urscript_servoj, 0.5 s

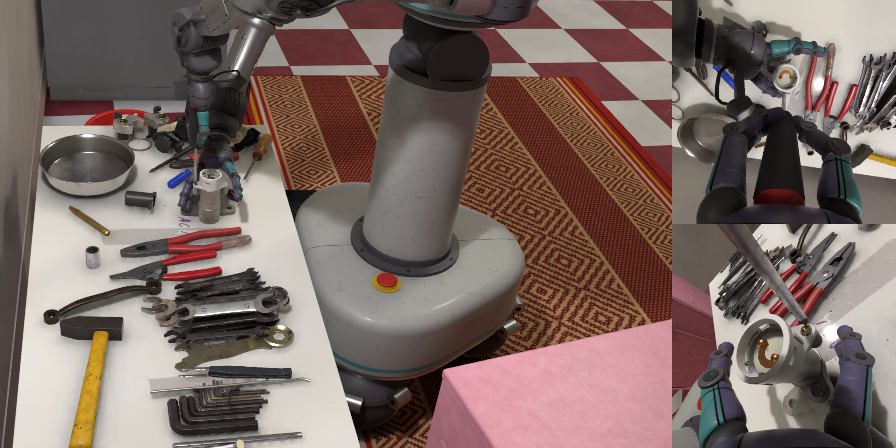R joints 50 11 58 42 28 -34 -25, 334 7 46, 18 85 -50, 79 -42 -44, 83, tips 0 -49 96, 8 48 97, -8 48 97. L joints 90 -6 46 66 -68 -50 -19, 355 -4 151, -1 0 -100, -14 99 0, 7, tips 0 10 95, 8 -5 94, -8 -11 96. Torso joints 15. Camera 475 1153 838, -24 -78 -58, -97 21 11
servoj([0.8738, 0.1973, 1.0108, 0.7345, 0.4871, -0.5953, -0.4357]) # right
rq_move(0) # right
set_thumb([0.000, -0.049, 0.096]) # right
set_index([0.008, 0.048, 0.097]) # right
set_middle([-0.008, 0.048, 0.097]) # right
servoj([1.5676, -0.0975, 0.7944, 1.1510, -1.1820, -0.8813, -0.3248]) # left
rq_move(233) # left
set_thumb([0.000, 0.010, 0.095]) # left
set_index([0.008, -0.005, 0.094]) # left
set_middle([-0.008, -0.011, 0.096]) # left
set_torso([0.015])

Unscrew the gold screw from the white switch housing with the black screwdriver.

set_thumb([0.000, -0.048, 0.096]) # right
servoj([1.5820, -0.0942, 0.7964, 1.1680, -1.1762, -0.8814, -0.3158]) # left
rq_move(255) # left
set_thumb([0.000, -0.011, 0.081]) # left
set_index([0.008, 0.005, 0.089]) # left
set_middle([-0.008, 0.011, 0.084]) # left
